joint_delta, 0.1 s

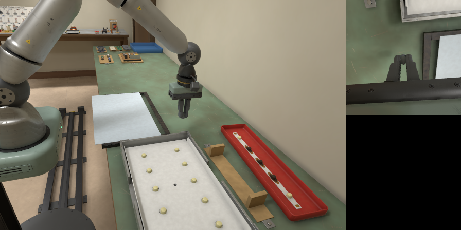R joints -9 34 -17 97 12 51 78, 578 -31 66, 0 0 -100, -100 1 0, 10. Torso joints 440. Base. Camera 278 -699 461, 32 82 -48, 94 -33 6

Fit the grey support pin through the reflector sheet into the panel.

R529486497526500488464490
